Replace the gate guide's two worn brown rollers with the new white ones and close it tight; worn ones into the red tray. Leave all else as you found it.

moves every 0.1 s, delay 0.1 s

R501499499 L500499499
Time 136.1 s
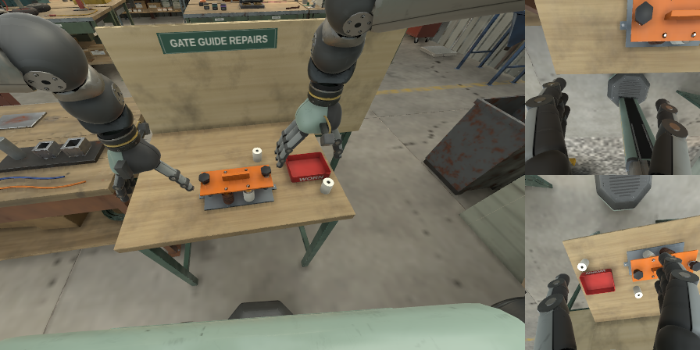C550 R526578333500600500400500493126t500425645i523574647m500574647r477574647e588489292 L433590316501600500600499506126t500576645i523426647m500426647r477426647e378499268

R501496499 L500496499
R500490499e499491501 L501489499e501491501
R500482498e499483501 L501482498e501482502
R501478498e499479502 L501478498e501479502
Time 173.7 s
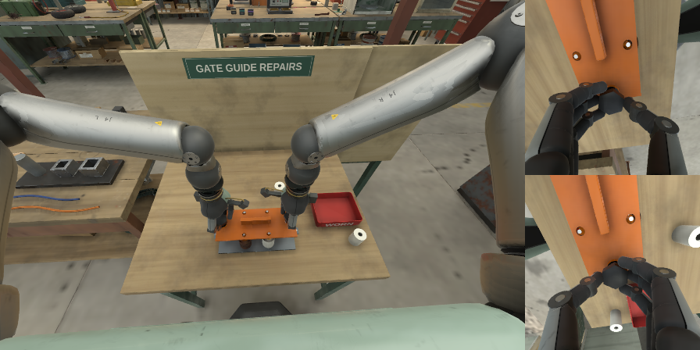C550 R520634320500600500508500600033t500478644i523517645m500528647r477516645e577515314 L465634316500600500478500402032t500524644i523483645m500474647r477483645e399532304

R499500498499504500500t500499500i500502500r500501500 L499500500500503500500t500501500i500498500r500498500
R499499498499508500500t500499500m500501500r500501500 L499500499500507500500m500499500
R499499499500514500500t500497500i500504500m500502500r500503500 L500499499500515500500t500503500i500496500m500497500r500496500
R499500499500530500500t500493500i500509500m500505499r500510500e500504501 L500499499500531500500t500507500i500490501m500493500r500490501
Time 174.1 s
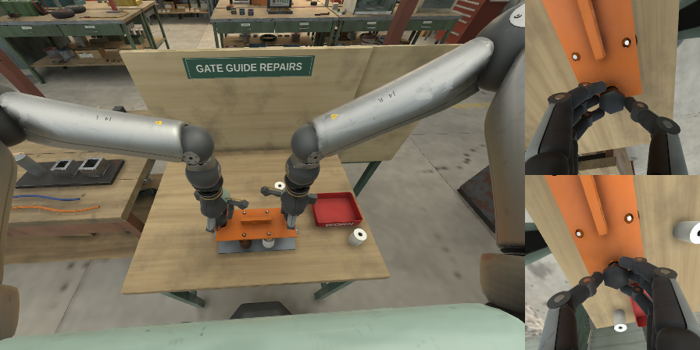C550 R520634319500600500516500599036t500477644i523518645m500530647r477518645e577515314 L465634316500600500472500404035t500526644i523482645m500473647r477481645e399532304

R500500499500546500500t500489500i500513501m500508499r500516500 L500499499500546500500t500511500i500487501m500493500r500488501
R500499499500553500500m500505500r500514501 L500499499500552500500t500507500r500490501e504491500
R500499500500554500500m500501500r500507501 L499499500500553501500t500503501m500499500
R500499500500554500500t500497501i500503501m500498500r500501501 L500499500499554501500i500497501r500497500
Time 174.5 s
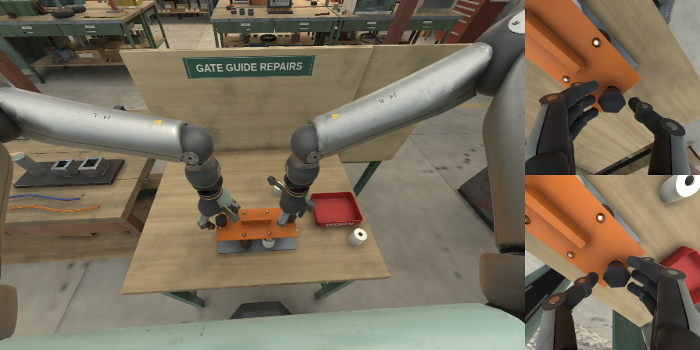C550 R520634319500600500570500572051t500469644i523529646m500537647r477532646e579518314 L465633317500600500422500438050t500534645i523471646m500466647r477471646e400529304

R500500500500553500500i500502501m500497500 L500500500499554500500r500498500e504493500
R500499501500554500500m500497500 L500499500499554500500
R499499500499554500500e502507501 L500499500500553500500
R500499499499553500500 L500499500500553500500e506492500
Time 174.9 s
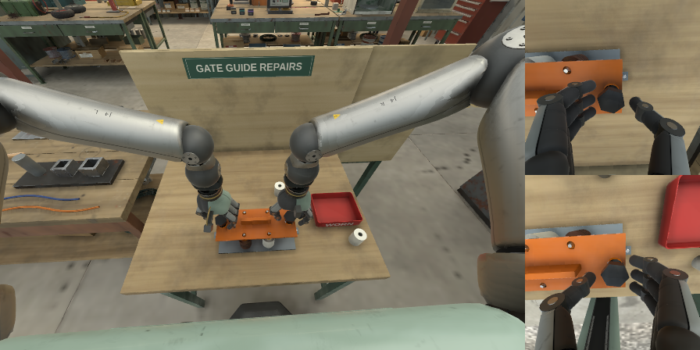C550 R519634320499600500600501498052t500465645i523533647m500535647r477533647e582523315 L465634317500600500401500516050t500535645i523467647m500467647r477468646e402526304

R500499499500554499500 L500499499499555500500t500500499
R501500500500554499500 L501499500499554500500e506491500
R501500500500554500500 L501500500500554500500
R501499500500555500500 L501499500500555500500
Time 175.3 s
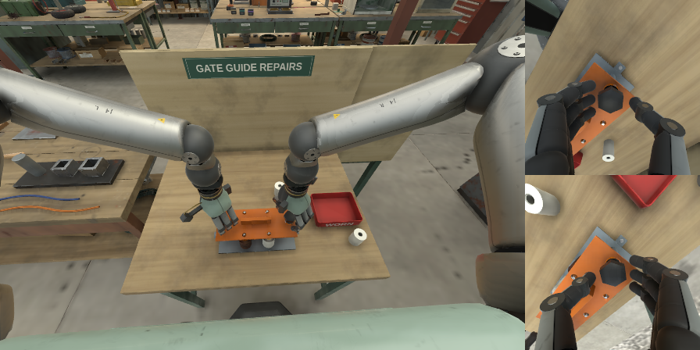C550 R519634320500600500567500426051t500465645i523533647m500534647r477533647e583525316 L465633317500600500443500582050t500534645i523467647m500467647r477467646e404522304

R501499499500555500500e504508501 L502499499500555500500e508490500
R501500499500554500500 L501499498500553500500
R501499499500555500500 L501499498500555500500
R501499498499553500500e503507500 L501500499499553500500e508492500
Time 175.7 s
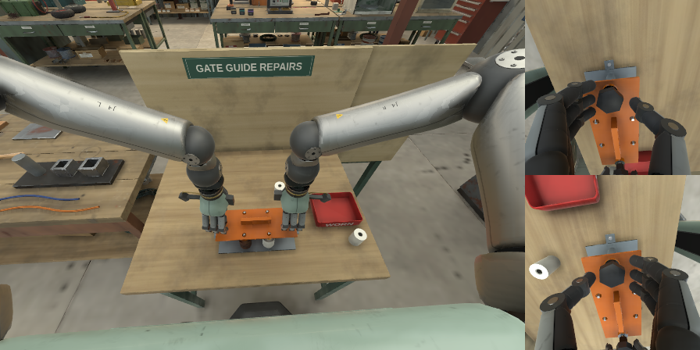C550 R520634321500600500490500401051t500465645i523533647m500534647r477533647e585530316 L465634317500600500523500597050t500535645i523467647m500467647r477467646e406518303

R501500498499553500500 L501499499499553500500
R501500499500554500500 L500499498500554500500e500501500
R500499498500554500500e501503500 L500499498500555500500
R500499498500554500500e497494500 L500499498500554500500e501499500
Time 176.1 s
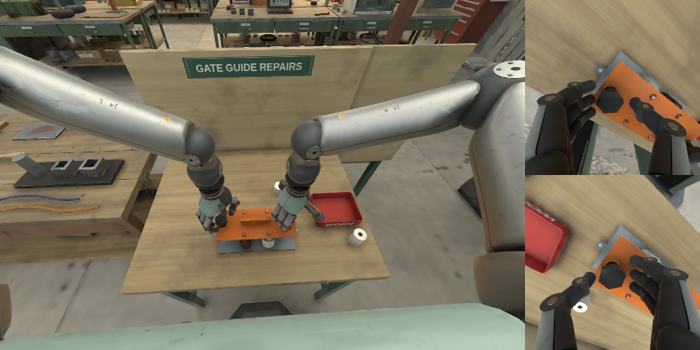C550 R520634320500600500421500439051t500465645i523533647m500534647r477533647e587533316 L466633317500600500587500550050t500535645i523467647m500467647r477467646e408515303

R500499498500555499500 L500499498500554500500e498504501
R500499497499555500500 L500500497500554500500
R500499498500551500500e502508501 L500500498499552500500
R500500498500540500500e499500501 L500499498500540501500e502500501
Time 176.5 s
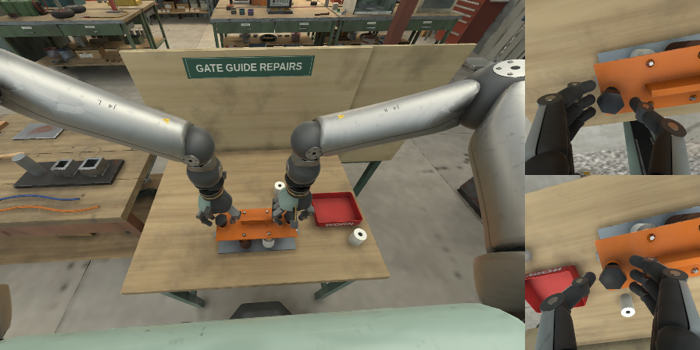C550 R520634320500600500401500517051t500465645i523533647m500534647r477533647e587533316 L466633317500600500596500471050t500535645i523467647m500467647r477467646e408515303

R500500499500525500500e496491500 L500499499500525500500e494510501
R500499499500512500500 L499500498500513500500
R499498499500504500500
L500499499
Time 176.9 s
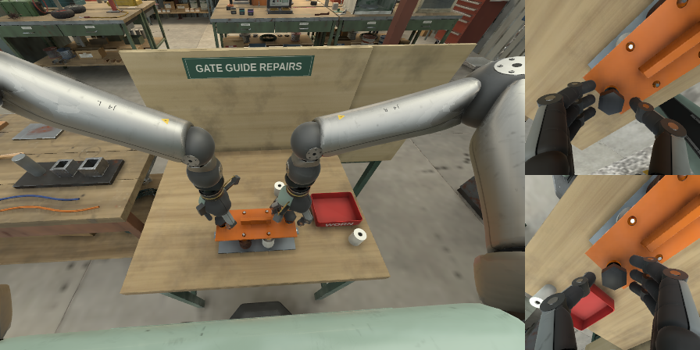C550 R520634320500600500418500557051t500465645i523533647m500534647r477533647e586531316 L466634316500600500574500432050t500535645i523467647m500467647r477467646e408516303

hold
hold
hold
hold
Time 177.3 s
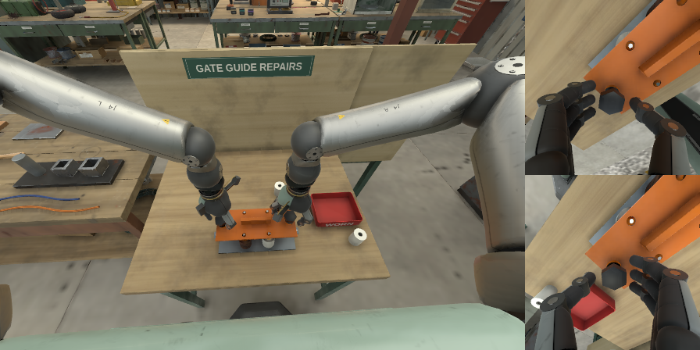C550 R520634320500600500418500557051t500465645i523533647m500534647r477533647e586531316 L466634317500600500574500433050t500535645i523467647m500467647r477467646e408516303

Rt500504500i500496500m500496500r500496500 L500499499500505500500t500497500i500504500m500504500r500503500
Rt500508500i500493500m500492500r500493500 L501498499499509500500t500494500i500507500m500507500r500507500
R500499499500499500500t500510500i500490500m500490500r500490500 L501499499499506500500t500490500i500510500m500510500r500510500
R500499499500498500500t500512500i500489500m500489500r500489500 L500500499500502500500t500489500i500511500m500511500r500511500
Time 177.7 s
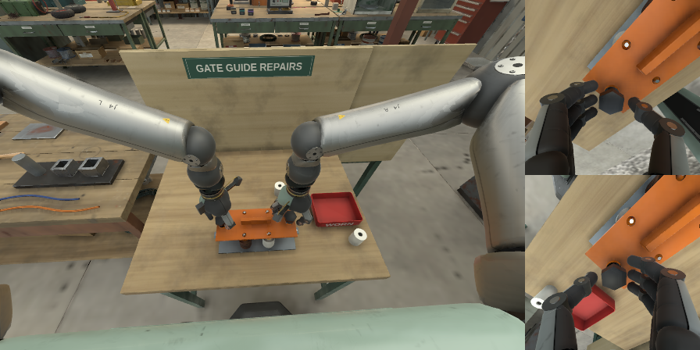C550 R520634320500600500418500557042t500470645i523528647m500529647r477528647e586531316 L466633317500600499568500427043t500531645i523472647m500471647r477471646e408516303

R500500499500498500500t500502499i500500499m500499499r500499499 Lt500490500i500505500m500502500r500505500
R500500498500497500500t500503498i500501499m500498498r500501499 L500500498t500496500i500505500m500499499r500505500
R500499498500491500500t500506497i500500499m500496498r500500499 Lt500499500i500501500m500504499r500501500
R500499499500482500500t500508497i500497499m500494498r500498499e497495500 Lt500496498i500503499m500508498r500502499
